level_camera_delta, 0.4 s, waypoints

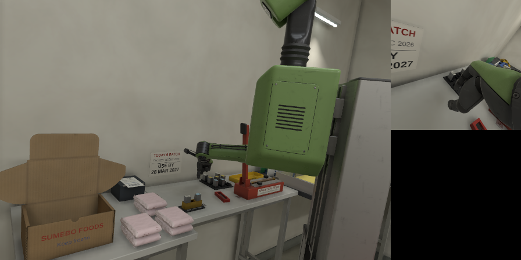R 71 400 1297, -9 96 28, 38 -23 90, 16, tips 15 25 124, 15 68 125, 7 43 74, -10 40 66. Base. Camera 491, 1 13 99, 99 -11 0

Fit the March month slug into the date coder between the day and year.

R542491578491550492499t500499500i500500500m500500500r500500500 B500500500
